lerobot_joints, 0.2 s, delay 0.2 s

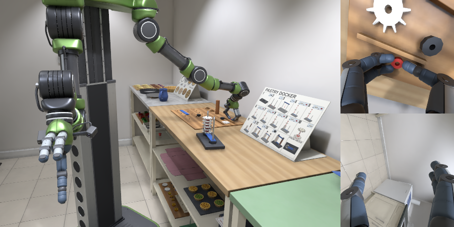R joints 35 9 121 0 -106 -1, 533 -536 227, 74 -51 -45, 37 -25 89, 126, tips 0 -75 146, 12 74 147, -12 74 147. L joints 56 46 34 -37 -92 -70, 362 761 8, 1 -1 -100, -96 28 -2, 14, tips 0 17 129, 12 -14 131, -12 -13 130. Torso joints 676. Base. Camera 976 -742 482, -58 77 -26, 80 61 1
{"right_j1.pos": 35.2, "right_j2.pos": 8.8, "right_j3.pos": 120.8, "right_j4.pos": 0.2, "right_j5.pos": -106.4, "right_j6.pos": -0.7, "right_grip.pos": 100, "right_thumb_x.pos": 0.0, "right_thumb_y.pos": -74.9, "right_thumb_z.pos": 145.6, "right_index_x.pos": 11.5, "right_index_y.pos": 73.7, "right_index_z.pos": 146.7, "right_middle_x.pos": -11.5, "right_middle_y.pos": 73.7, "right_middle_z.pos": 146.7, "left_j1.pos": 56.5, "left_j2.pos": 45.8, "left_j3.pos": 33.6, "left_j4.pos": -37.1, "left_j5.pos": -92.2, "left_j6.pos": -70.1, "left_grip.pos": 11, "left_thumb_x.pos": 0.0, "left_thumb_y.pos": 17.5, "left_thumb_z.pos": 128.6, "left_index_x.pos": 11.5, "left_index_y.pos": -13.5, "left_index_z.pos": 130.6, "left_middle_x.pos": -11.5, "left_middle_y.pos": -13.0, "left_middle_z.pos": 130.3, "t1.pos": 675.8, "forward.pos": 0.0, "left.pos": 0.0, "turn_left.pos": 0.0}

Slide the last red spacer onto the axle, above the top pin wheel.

{"right_j1.pos": 35.3, "right_j2.pos": 8.8, "right_j3.pos": 120.8, "right_j4.pos": 0.3, "right_j5.pos": -106.4, "right_j6.pos": -0.8, "right_grip.pos": 100, "right_thumb_x.pos": 0.0, "right_thumb_y.pos": -74.8, "right_thumb_z.pos": 145.6, "right_index_x.pos": 11.5, "right_index_y.pos": 73.6, "right_index_z.pos": 146.8, "right_middle_x.pos": -11.5, "right_middle_y.pos": 73.6, "right_middle_z.pos": 146.8, "left_j1.pos": 54.8, "left_j2.pos": 36.8, "left_j3.pos": 56.8, "left_j4.pos": -38.9, "left_j5.pos": -100.7, "left_j6.pos": -81.9, "left_grip.pos": 0, "left_thumb_x.pos": 0.0, "left_thumb_y.pos": 13.8, "left_thumb_z.pos": 127.6, "left_index_x.pos": 11.5, "left_index_y.pos": -10.4, "left_index_z.pos": 129.4, "left_middle_x.pos": -11.5, "left_middle_y.pos": -10.0, "left_middle_z.pos": 129.2, "t1.pos": 675.7, "forward.pos": 0.0, "left.pos": -0.1, "turn_left.pos": 0.0}
